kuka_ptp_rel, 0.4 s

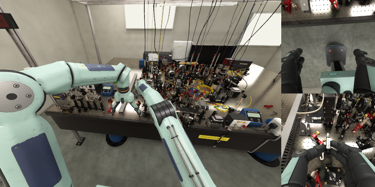R joints -39 70 -33 49 -25 47 117, 878 65 1032, 64 -7 -77, -8 -100 2, 7, tips 0 -16 176, 15 13 177, -15 13 178. L joints -21 15 -2 101 -44 85 92, 506 162 1147, 0 0 -100, 0 -100 0, 152, tips 0 92 177, 15 -91 178, -15 -91 178. Torso joints 522. Camera 58 11 1626, 82 10 -57, 12 -99 0

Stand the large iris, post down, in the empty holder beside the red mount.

R: PTP_REL {A1 -0.06, A2 -0.57, A3 0.03, A4 -1.14, A5 -0.19, A6 1.87, A7 -1.28}
R: GRIP(9.9)
R: SET_thumb({thumb_x 0.0, thumb_y -16.6, thumb_z 5.7})
R: SET_index({index_x 0.0, index_y 12.1, index_z 5.0})
R: SET_middle({middle_x 0.0, middle_y 13.1, middle_z 5.0})
